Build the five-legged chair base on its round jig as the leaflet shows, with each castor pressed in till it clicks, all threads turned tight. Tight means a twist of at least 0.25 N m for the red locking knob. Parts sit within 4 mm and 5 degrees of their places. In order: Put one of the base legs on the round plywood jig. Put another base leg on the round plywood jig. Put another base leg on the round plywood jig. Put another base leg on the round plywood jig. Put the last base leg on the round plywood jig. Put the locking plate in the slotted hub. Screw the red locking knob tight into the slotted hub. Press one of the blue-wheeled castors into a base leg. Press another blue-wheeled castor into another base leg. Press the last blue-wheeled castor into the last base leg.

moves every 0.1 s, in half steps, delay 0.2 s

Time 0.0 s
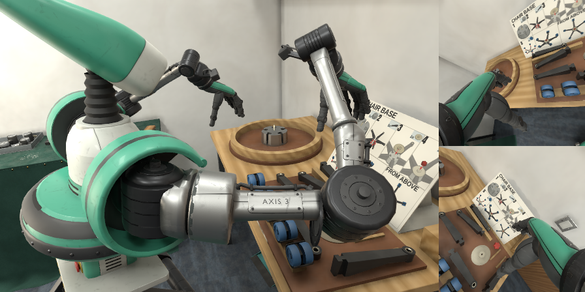C524 R570570432500600500583500556096t515488623i521606624m504606625r487607622l472604602e547571348 L503587494499600499417499444096t515512623i521394624m504394625r487393622l472396602e414573518

hold
L486494510500502500500
L466486526500504500500
L442484544500508500500
L423490559500510500500
L414498568500512500500
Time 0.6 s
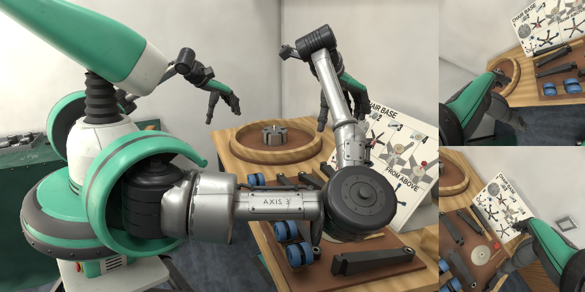C524 R571570432500600500583500556096t515488623i521606624m504606625r487607622l472604602e547571348 L499585498499600500416499446096t515512623i521394624m504394625r487393622l472396602e410572518

L412500569500512500500
L412498569499512498500
L412498569499512498500
L412498571500512500500e402452428
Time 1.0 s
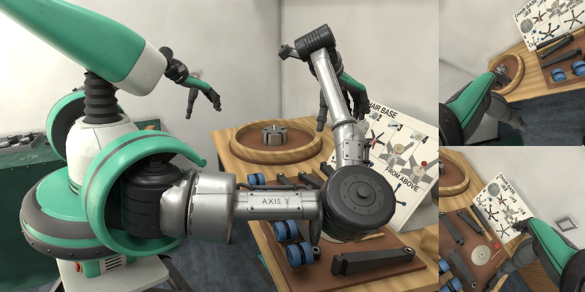C524 R570570432500600500583500556096t515488623i521606624m504606625r487607622l472604602e547572348 L481585512499600500412499453096t515512623i521394624m504394625r487393622l472396602e384566513

L412500571500512500500
L415504568500512500500
L421514564500512500500
L441526548500508500500
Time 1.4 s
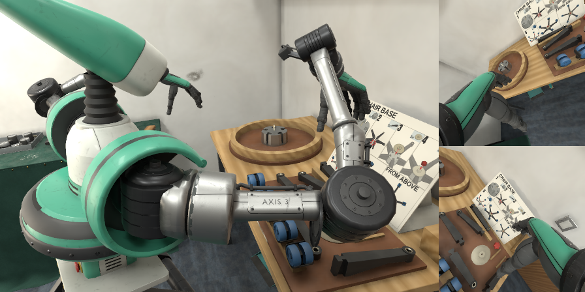C524 R570570432500600500583500556096t515488623i521606624m504606625r487607622l472604602e547572348 L463585527500600500408500462096t515512623i521394624m504394625r487393622l472396602e362555498

L465534529502504499500
L485530513502502501500
L497518503
L500508500
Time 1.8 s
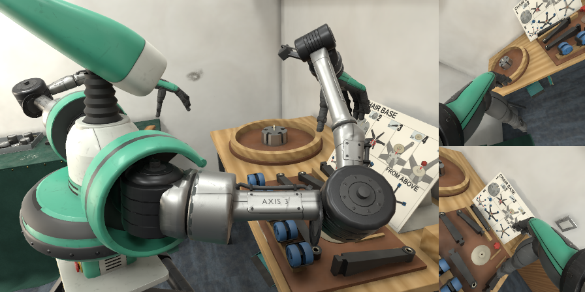C524 R570570432500600500583500556096t515488623i521606624m504606625r487607622l472604602e547572348 L452590536501600500406501466096t515512623i521394624m504394625r487393622l472396602e356553490

hold
hold
L499500498
hold
R497500503502498501500
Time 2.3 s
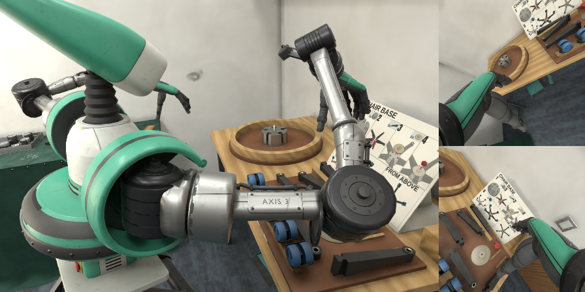C524 R570570432500600500583500556096t515488623i521606624m504606625r487607622l472604602e547571348 L452592536500600500406500467096t515512623i521394624m504394625r487393622l472396602e355552490

R494502508505496505500
R489504513509492508500e500502492
R482506518511490509500e499500488
R477508521516488512500e498504486
R472508527520486517500e498506486
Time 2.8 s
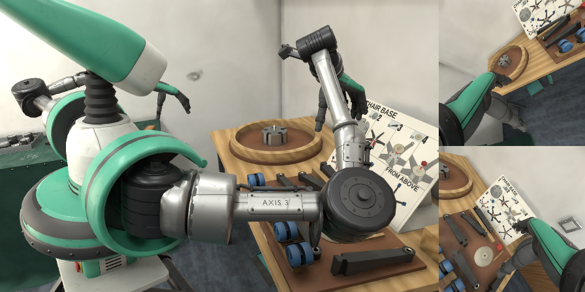C524 R569571434497600503581500559096t515488623i521606624m504606625r487607622l472604602e547572348 L452592536500600500406500467096t515512623i521394624m504394625r487393622l472396602e355552490

R467506530523486523500e498508484
R461500532527484528500e497508482
R454496534532484530500e496508478
R449488533535484536500e495512476
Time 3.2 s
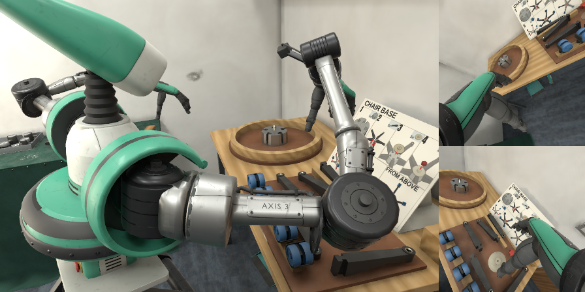C524 R563572440485598516575501566096t515488623i521606624m504606625r487607622l472604602e547573345 L452592536500600500406500467096t515512623i521394624m504394625r487393622l472396602e355552490

R447478532539486541500e494510473
R448466529542490546500e493510469
R451454524546492551500e493510467
R457442518548496557500e491512467
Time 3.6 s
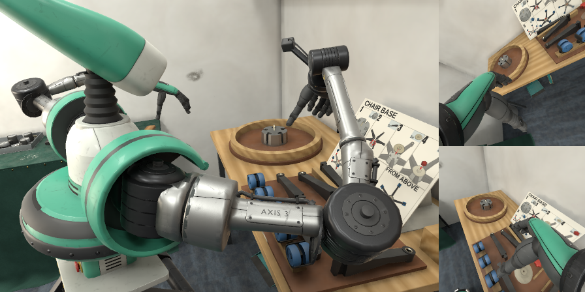C524 R552569448459584535566501575096t515488623i521606624m504606625r487607622l472604602e546575340 L452592536500600500406500467096t515512623i521394624m504394625r487393622l472396602e355552490

R472428512549500563500e490510463
R491416505551506569500e489506462
R513412494551512575500e487508460
R539412485550518579500e485508461
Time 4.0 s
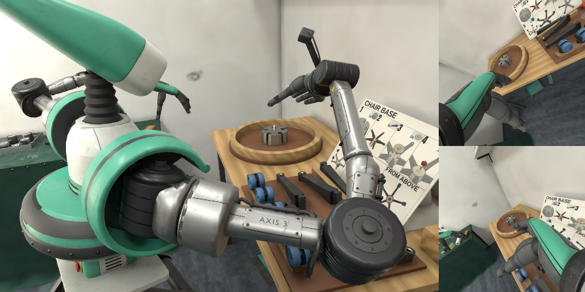C524 R542556453432547556563500577096t515488623i521606624m504606625r487607622l472604602e544577334 L452592536500600500406500467096t515512623i521394624m504394625r487393622l472396602e355552490

R568416474549524584500e485506461
R596430464548532588500e483506461
R622450455545538591500e483504461
R643476440539544593500
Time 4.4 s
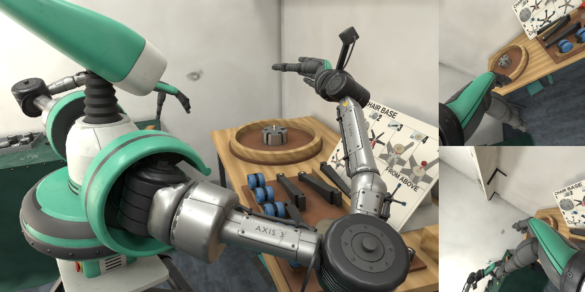C524 R549535451431483570570509571096t515488623i521606624m504606625r487607622l472604602e541578326 L452592536500600500406500467096t515512623i521394624m504394625r487393622l472396602e355552490

R656510428534546598500
R647526425536540604500e483500471
R624534431540528611500e489504484
R599542440545518614500e495500491
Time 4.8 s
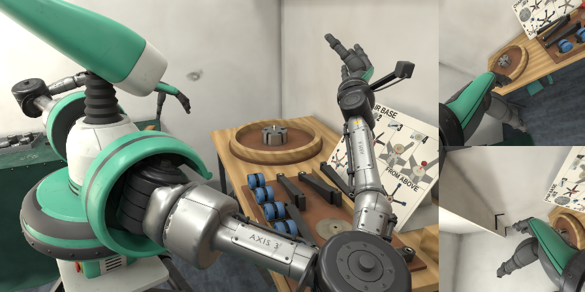C524 R579528439483431570573539556096t515488623i521606624m504606625r487607622l472604602e537577318 L452592536500600500406500467096t515512623i521394624m504394625r487393622l472396602e355552490

R579554448548512615500e496502495
R561568458547510613500e497506497
R544576466547510612500
R529576477550508610500
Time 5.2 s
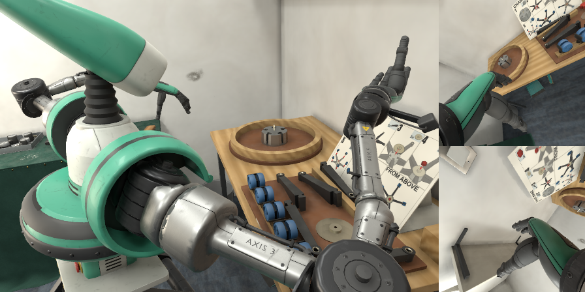C524 R604536424553428544536566565096t515488623i521606624m504606625r487607622l472604602e535578315 L452592536500600500406500467096t515512623i521394624m504394625r487393622l472396602e355552490

R514564490554506609500
R498560501554504607500
R488564501544506604500e507496510
R487584491529512600500e506494507
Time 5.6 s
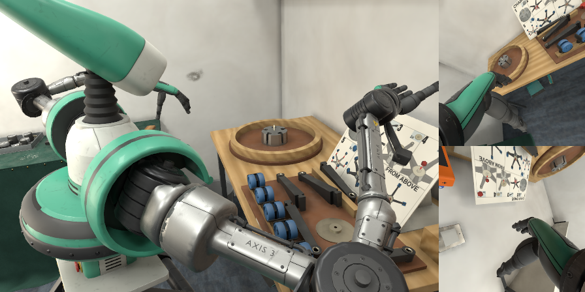C524 R613553418595478522491547588096t515488623i521606624m504606625r487607622l472604602e536579316 L452592536500600500406500467096t515512623i521394624m504394625r487393622l472396602e355552490

R490608474509516597500e507492509
R485622463493516593500e504496507
R473616456488514589500e504496505
R458598456486510583500e504496505
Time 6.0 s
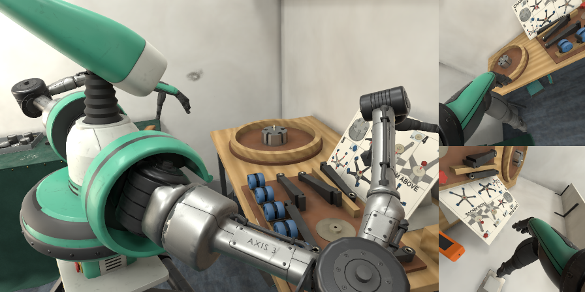C524 R610574416588544516477512597096t515488623i521606624m504606625r487607622l472604602e537578318 L452592536500600500406500467096t515512623i521394624m504394625r487393622l472396602e355552490

R450576456487508577500e503496503
R447556461489506570500e504496505
R448542465491504563500e504498505
R451526468493502554500e504498505
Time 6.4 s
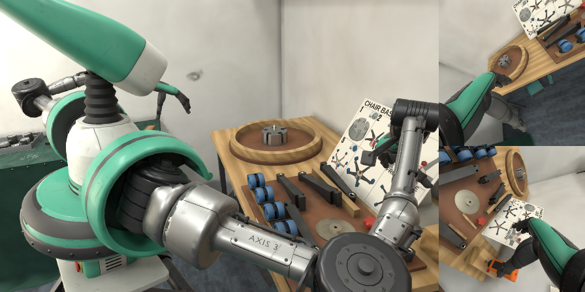C524 R601597407548588505479506597096t515488623i521606624m504606625r487607622l472604602e537577318 L452592536500600500406500467096t515512623i521394624m504394625r487393622l472396602e355552490

R454516471493500548500e504498505
R460510476494500543500e504498505
R467502480496498537500e501496502
R474500482496498528500
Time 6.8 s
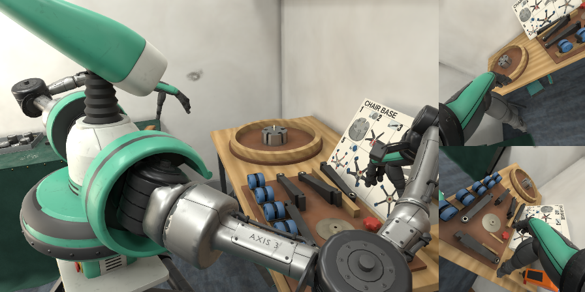C524 R589604400509600500478502598096t515488623i521606624m504606625r487607622l472604602e538577319 L452592536500600500406500467096t515512623i521394624m504394625r487393622l472396602e355552490

R482498487498500521500
R485500492498500515500
R492498494498500509500
R497498497
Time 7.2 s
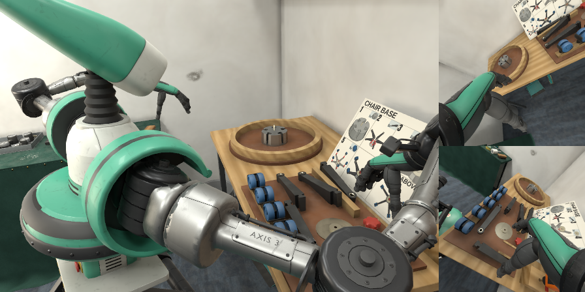C524 R582605397487599498477499597096t515488623i521606624m504606625r487607622l472604602e538576319 L452592536500600500406500467096t515512623i521394624m504394625r487393622l472396602e355552490

hold
hold
R500526500t500505501i500495501m500495500r500495500l500497502
R498556501t500510501i500490501m500489500r500489500l500492504
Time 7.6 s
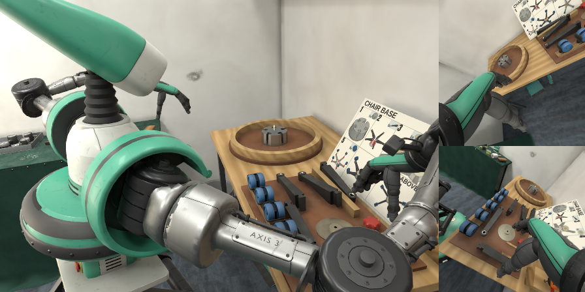C524 R581605396483599497477499597096t515488623i521606624m504606625r487607622l472604602e538576319 L452592536500600500406500467096t515512623i521394624m504394625r487393622l472396602e355552490

R498584501t500511501i500487501m500488500r500488500l500491504
R499594498500498500500t500513500i500488500m500488500r500488500l501492504
R499594498t500512500i500489500m500488500r500488500l501494503
R500586500t500512500i500489500m500488500r500488500l500490502
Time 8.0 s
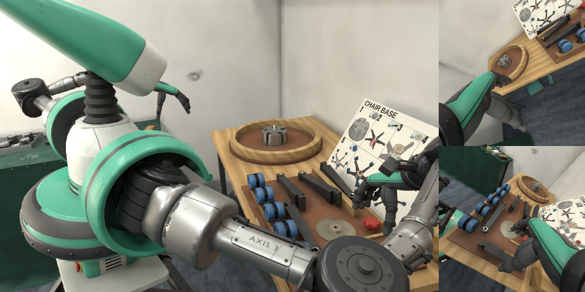C524 R581618396483598497477499597080t515499624i521593626m504595625r488595622l472596606e537579318 L452592536500600500406500467096t515512623i521394624m504394625r487393622l472396602e355552490

R498566501502500499500t500505500i500499500m500499500r500494500e498510501
R498546501t501519498i500492499m500496499r500495500l500493500e498506501
R500522500t500503500i500496500m500495500l500498500
R500512500t499500500m500495500l500497500
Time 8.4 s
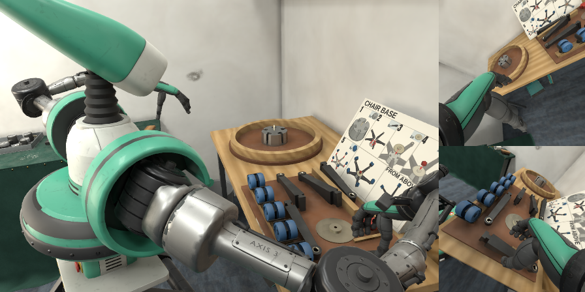C524 R581635396483598497476499597053t515515624i521582625m504584625r488582622l472584609e536584319 L452592536500600500406500467096t515512623i521394624m504394625r487393622l472396602e355552490

hold
R500502500t500498500m500499500l500499500
hold
hold
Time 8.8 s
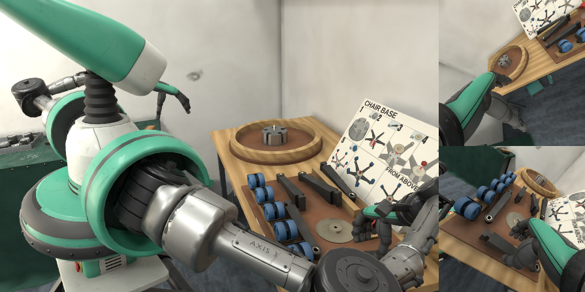C524 R581637396483599497476499597049t515515624i521579626m504579625r488580622l472581609e536584319 L452592536500600500406500467096t515512623i521394624m504394625r487393622l472396602e355552490

R497522503499500498500t500502500i500497500m500498500r500497500l500497500
R493546506t500505500i500495500m500495500r500495500l500495500
R493556504499500498500i500494500r500495500l500495500
R494548500t500504500i500494500m500495500r500495500l500495500
R496530499t500504500i500494500m500495500r500495500l500495500
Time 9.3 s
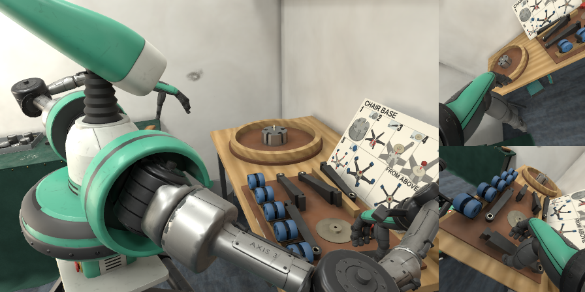C524 R580643397484599497476499597042t515518624i521575626m504575625r488576622l472578609e535587320 L452592536500600500406500467096t515512623i521394624m504394625r487393622l472396602e355552490

Ri500494500m500495500r500495500l500495500
Rt500504500i500494500m500495500r500495500l500495500
Rt500504500i500499499m500495500r500495500l500495500
Rt500504500m500495500r500495500l500495500
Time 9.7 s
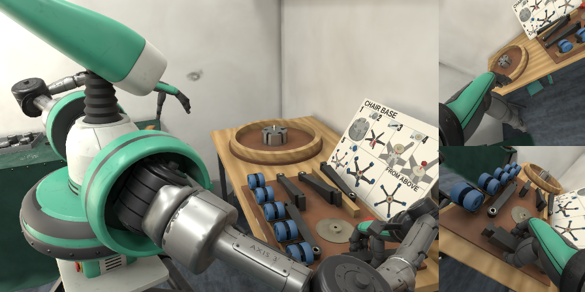C524 R579648397484599497476499597033t515522624i521569626m504570625r488571622l472572609e535588320 L452592536500600500406500467096t515512623i521394624m504394625r487393622l472396602e355552490

Rt500499500i500501500m500495500r500495500l500495500
Rt500504499i500497500m500499500r500496500
Rt501514497i500492499m500498499
Rt502524494i500488497m500496498r500497499
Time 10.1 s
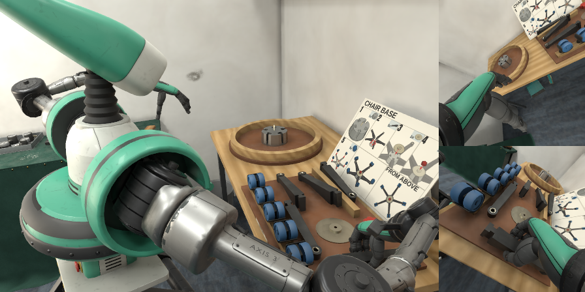C524 R579648397485599497476499597029t515523625i521568625m504565626r488564622l472565609e535588320 L452592536500600500406500467096t515512623i521394624m504394625r487393622l472396602e355552490

Rt502525492i500488496m500495497r500496498
Rt502525492i499486496m500492497r500495498l500498500
hold
Rr501496499
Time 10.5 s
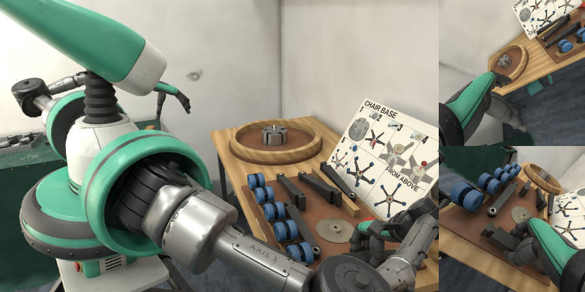C524 R580648397485599497476499597025t516526624i521566625m504565625r487563622l472564609e535588320 L452592536500600500406500467096t515512623i521394624m504394625r487393622l472396602e355552490

Rt501524492
hold
hold
R500472500
R498442499
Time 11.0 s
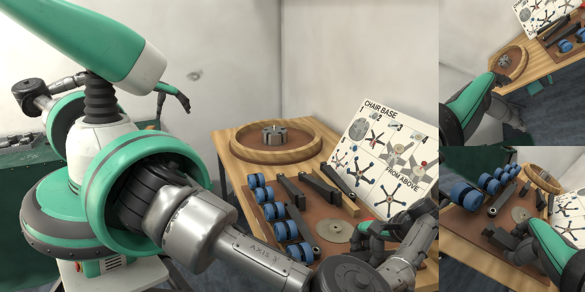C524 R579648397484599497476499597024t516526624i521566625m504565625r488563622l472562609e535588320 L452592536500600500406500467096t515512623i521394624m504394625r487393622l472396602e355552490

R495416495
R487406489
R469408480
R454424470
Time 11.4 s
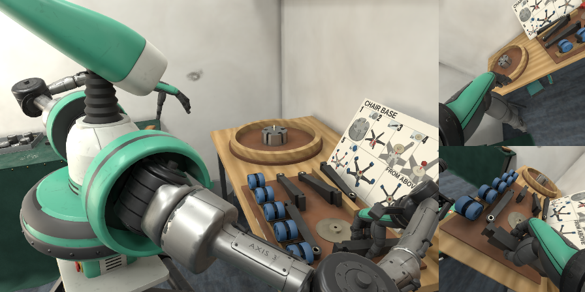C524 R579636396485599497476499597024t516526624i521566626m504565625r488563622l472562609e535585318 L452592536500600500406500467096t515512623i521394624m504394625r487393622l472396602e355552490

R448454463
R451478466t500524492
R469492480
hold
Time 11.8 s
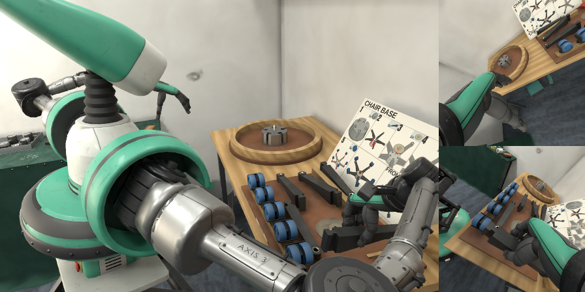C524 R569623390485599497476499597024t516526624i521566626m504565625r488563622l472562609e530577308 L452592536500600500406500467096t515512623i521394624m504394625r487393622l472396602e355552490

hold
hold
hold
B502503501
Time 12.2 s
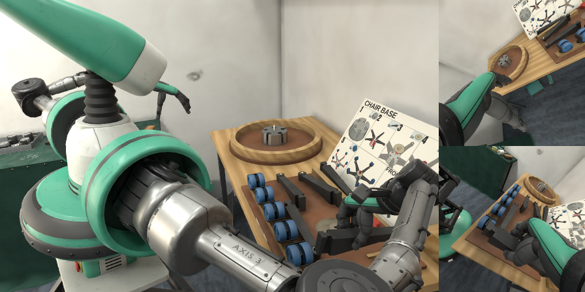C524 R567622388485599497476499597024t516526624i521566626m504565625r488563622l472562609e528574304 L452592536500600500406500467096t515512623i521394624m504394625r487393622l472396602e355552490

B507508504
Rt499524492 B512514507
B517519511
B522525513
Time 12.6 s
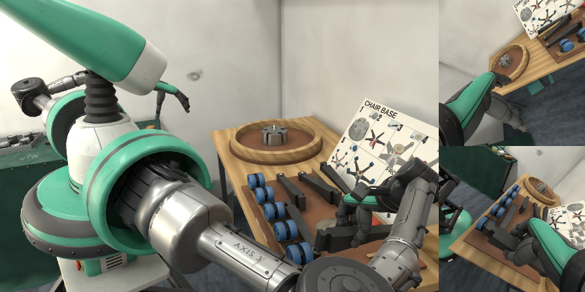C524 R567622391485599497476499597024t516526624i521566626m504565625r488563622l472562609e528574307 L451591538500600501406500466096t515512623i521394624m504394625r487393622l472396602e355552491

B527530516
B530535518
B534539521
B537543522
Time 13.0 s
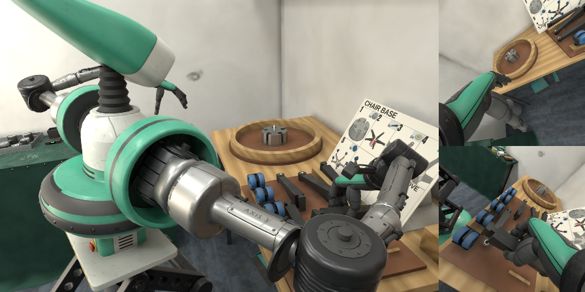C524 R569622412485599497472499596024t516526624i521566626m504565625r488563622l472562609e533574324 L447592554500600501407500462096t515512623i521394624m504394625r487393622l472396602e353552502

B540546524
B542549526
B544551527
B545552527
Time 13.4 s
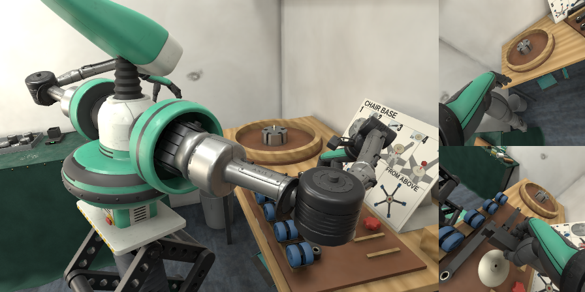C524 R570622445485599495465499594024t515526624i521566626m504565625r488563622l472562609e540574353 L439592579500600500410500456096t515512623i521394624m504394625r487393622l472396602e348552519

B546553528
B546553528
B545552527
B543551526
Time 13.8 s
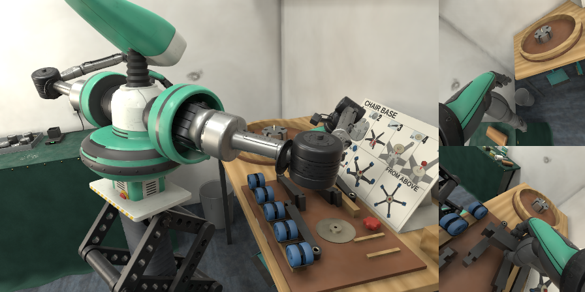C524 R568622485485599494458499591024t515526624i521566626m504565625r488563622l472562609e545574391 L427592608500600500414500449096t515512623i521394624m504394625r487393622l472396602e342552541

R499498498 B542549526
B540546524
B537543523
Rt498524492m501492497 B534539520
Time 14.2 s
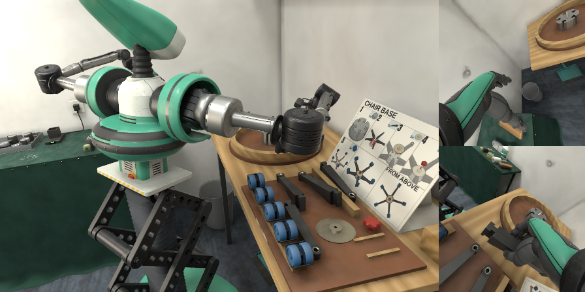C524 R563622523486599493451499587024t515526624i521566626m504565625r488563622l472562609e548574428 L413592635500600500418500442096t515512623i521394624m504394625r487393622l472396602e333552561

B530534518
B526530516
L501496496500500500500 B521525513
Rl501498500 B517519510
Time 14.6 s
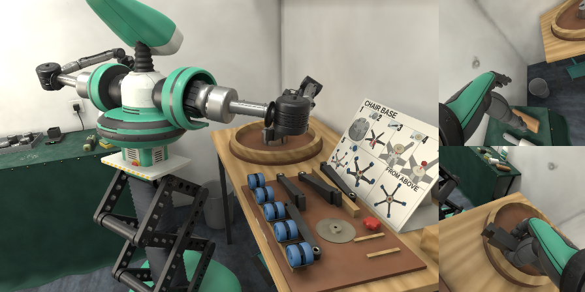C524 R558622552486599492446499584025t515526624i521566625m504565625r488563622l472562609e548574457 L401592654500600500422500438096t515512623i521394624m504394625r487393622l472396602e325552577

B512513507
B507507504
hold
hold
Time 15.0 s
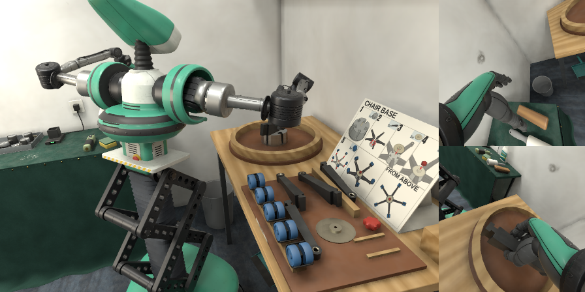C524 R554622565487599491444500583025t515526624i521566625m504565625r488563622l472562609e547574471 L395592663500600500423500436096t515512623i521394624m504394625r487393622l472396602e321552585

hold
hold
hold
hold
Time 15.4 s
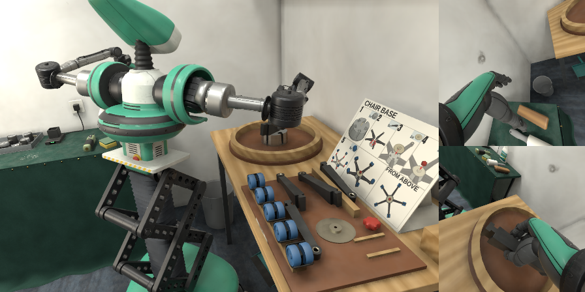C524 R555622564486599492444499583025t515526624i521566625m504565625r488563622l472562609e547574472 L395592662500600500423500436096t515512623i521394624m504394625r487393622l472396602e321552585

hold
Rt500524492l500499500
hold
hold
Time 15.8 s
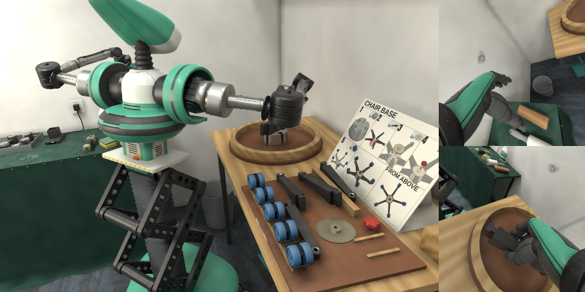C524 R554622564486599492444499583025t515526624i521566625m504565625r488563622l472562609e547574472 L395592663500600500423500436096t515512623i521394624m504394625r487393622l472396602e321552586

R520498526501506496500
R545498554502514493500
R561498576504520491500
R570500584503522489500
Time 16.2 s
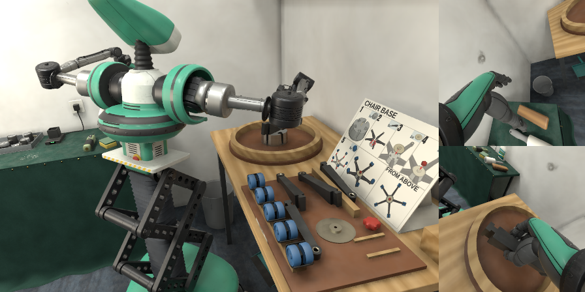C524 R557622568488599493446500584025t515526624i521566625m504565625r488563622l472561610e548575474 L395592663500600500423500436096t515512623i521394624m504394625r487393622l472396602e321552585

R573498589505522488500
R574498591505522488500
R571504588505524488500e504504586
R565510581505522488500
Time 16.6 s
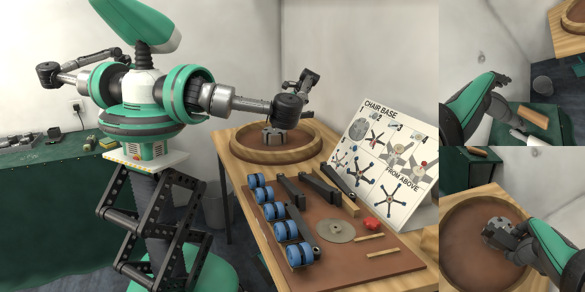C524 R572622585493600496460501592025t515526624i521566625m504565625r488563622l472561610e550582490 L395592663500600500423500436096t515512623i521394624m504394625r487393622l472396602e321552585

R548520557505516490500
R528530533
R514526513
R504512505501502498500
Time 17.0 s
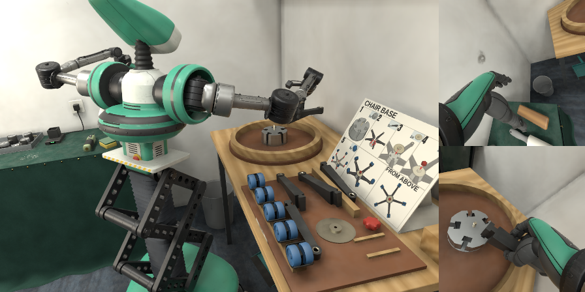C524 R584626600498600499472500596025t515526624i521566625m504565625r488563622l472561610e550583506 L395592663500600500423500436096t515512623i521394624m504394625r487393622l472396602e321552585

R500504500
hold
hold
hold
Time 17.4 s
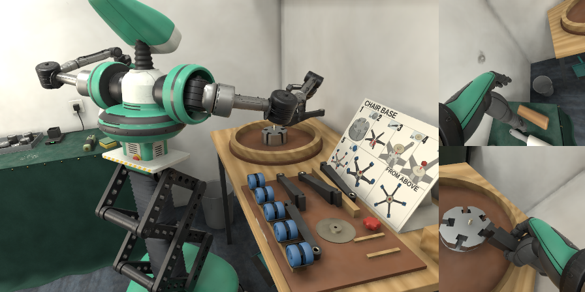C524 R585629601499600500473500596025t515526624i521566625m504565625r488563622l472561610e550585508 L395592663500600500423500436096t515512623i521394624m504394625r487393622l472396602e321552585

R494502502501500496500
R488508501502500493500
R488516501
R494520500
R498528501
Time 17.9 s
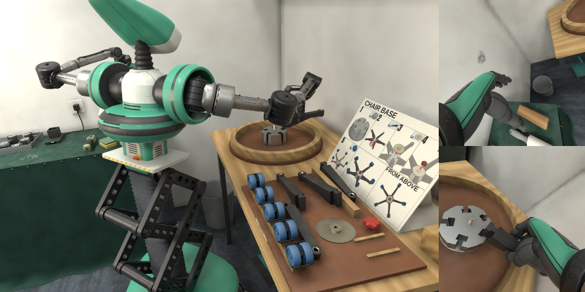C524 R584630601502600500473500596025t515526624i521566625m504565625r488563622l472561610e550585507 L395592663500600500423500436096t515512623i521394624m504394625r487393622l472396602e321552585

R500534500
R500540500
R499542498
R500534500
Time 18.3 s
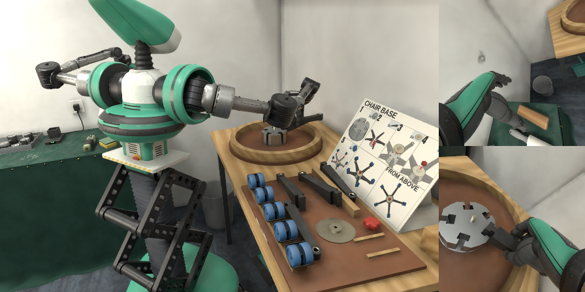C524 R584636601502600501473500596025t515526624i521566625m504565625r488563622l472561610e549588506 L395592663500600500423500436096t515512623i521394624m504394625r487393622l472396602e321552585

R499526498
R498512501
hold
hold
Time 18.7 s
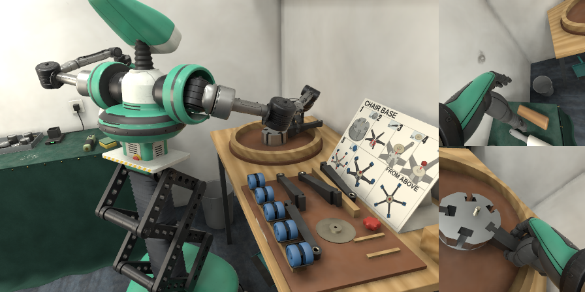C524 R584644601502600501473500596025t515526624i521566625m504565625r488563622l472561610e548591507 L395592663500600500423500436096t515512623i521394624m504394625r487393622l472396602e321552585

hold
R500500500t500512497i500493498m500496499r500498499
R500498500t500501500i500500501m500500501r500501500l500501500
Rt500499500i500501500m500501500
Rt500499500i500502500m500502500r500502500l500502500
Rt500499499i500502499m500502499r500503500l500503500
